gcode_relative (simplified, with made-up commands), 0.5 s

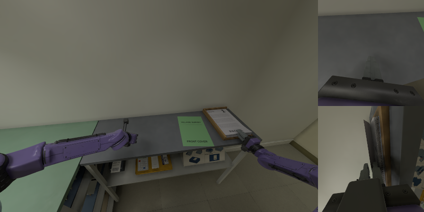R 544 -643 914, 100 1 -7, -7 0 -100, 13. L 588 80 949, 63 -24 -74, -36 -93 -1, 0. Base. Camera 137 -13 1508, 80 -12 -59, -15 -99 0

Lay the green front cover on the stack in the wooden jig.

T1 G91 G1 X-9.0 Y0.2 Z-0.5
